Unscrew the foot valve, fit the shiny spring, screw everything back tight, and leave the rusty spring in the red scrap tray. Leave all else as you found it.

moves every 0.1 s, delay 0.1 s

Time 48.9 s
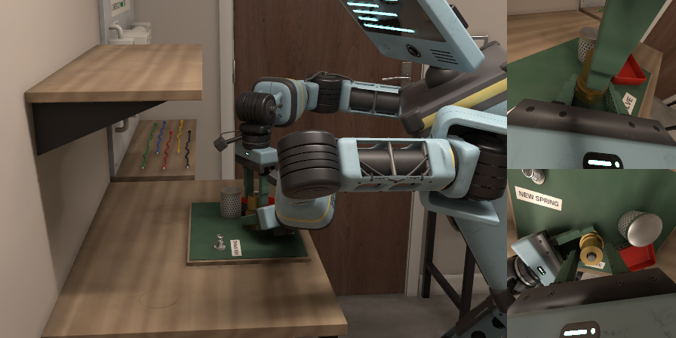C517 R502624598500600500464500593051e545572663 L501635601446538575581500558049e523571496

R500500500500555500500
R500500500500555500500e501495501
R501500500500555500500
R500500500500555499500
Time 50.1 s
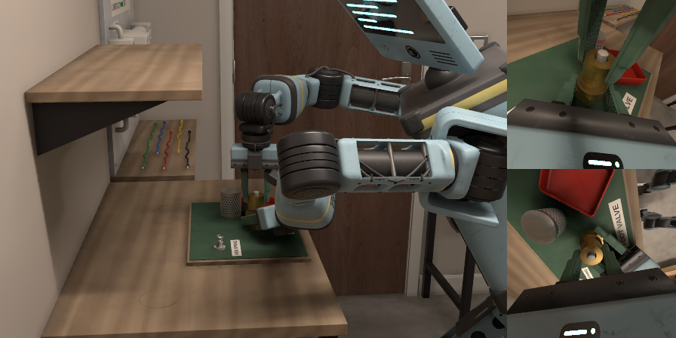C517 R502624598501600500600499492037e546568663 L501635601446538575581500558049e523571496

hold
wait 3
R500500500500477501500
R500500500500455501500e500501501
R500500500500446500500
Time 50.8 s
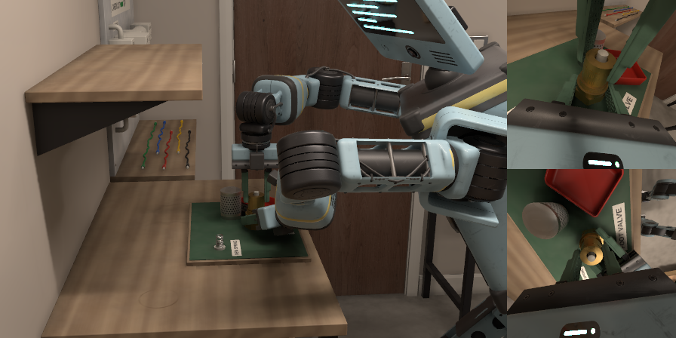C517 R502624598500600500597500524037e546569663 L501635601446538575581500558049e523571496

R500500500500445500500
R500500500500445501500
R500500500499445501500
R500500500499445501500
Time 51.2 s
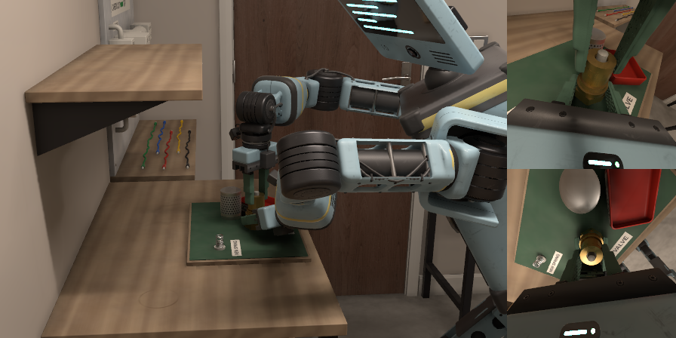C517 R502624598500600501550499587037e545570663 L501635601446538575581500558049e523571496

R500500500500445501500
R500500499500445500500
R500500499499445500500
R500500500499445500500
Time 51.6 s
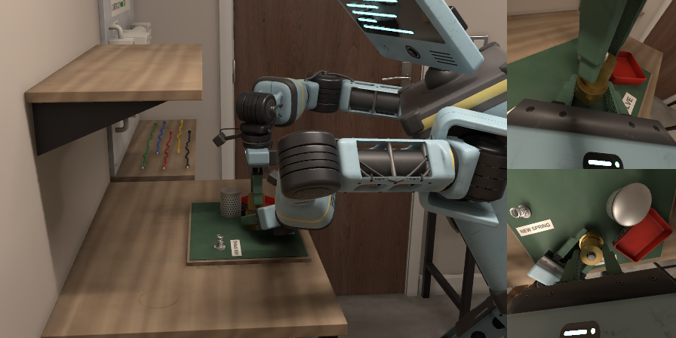C517 R502624598500600501472499596037e545572663 L501635601446538575581500558049e523571496

R500500500499445500500e500501501
R500500499499445500500
R500500499499445500500
R500500499499445500500
